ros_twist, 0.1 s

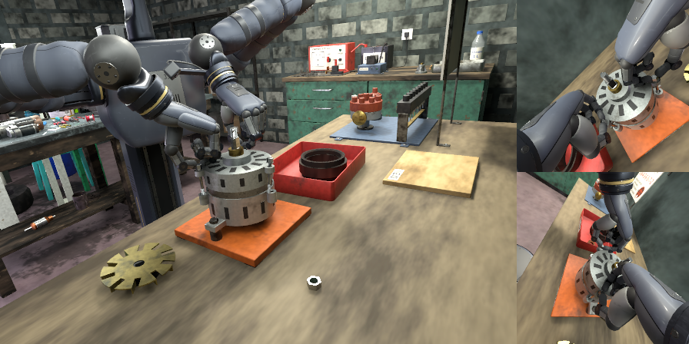R 500 -108 142, 0 -1 -100, 10 100 -1, 0, tips 18 37 105, 18 58 108, 6 44 70, -10 40 63, -21 39 56. L 462 18 142, -1 0 -100, -99 -14 1, 0, tips 18 -36 106, 20 -57 108, 6 -44 70, -10 -41 62, -21 -40 56. Camera 1002 -344 345, -75 55 -37, 62 78 -9

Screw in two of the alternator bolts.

right_twist: {linear: {x: 0.006, y: -0.007, z: 0.002}, angular: {x: 0.01, y: -0.03, z: -1.54}}
right_gripper: {position: 0.000}
right_thumb: {thumb_x: 0.000, thumb_y: 0.000, thumb_z: 0.000}
right_index: {index_x: 0.000, index_y: 0.000, index_z: 0.000}
right_middle: {middle_x: 0.000, middle_y: 0.000, middle_z: 0.000}
right_ring: {ring_x: 0.000, ring_y: 0.000, ring_z: 0.000}
right_little: {little_x: 0.000, little_y: 0.000, little_z: 0.000}
left_twist: {linear: {x: 0.006, y: 0.003, z: 0.001}, angular: {x: 0.01, y: 0.01, z: -1.42}}
left_gripper: {position: 0.000}
left_thumb: {thumb_x: 0.000, thumb_y: 0.000, thumb_z: 0.000}
left_index: {index_x: 0.000, index_y: 0.000, index_z: 0.000}
left_middle: {middle_x: 0.000, middle_y: 0.000, middle_z: 0.000}
left_ring: {ring_x: 0.000, ring_y: 0.000, ring_z: 0.000}
left_little: {little_x: 0.000, little_y: 0.000, little_z: 0.000}
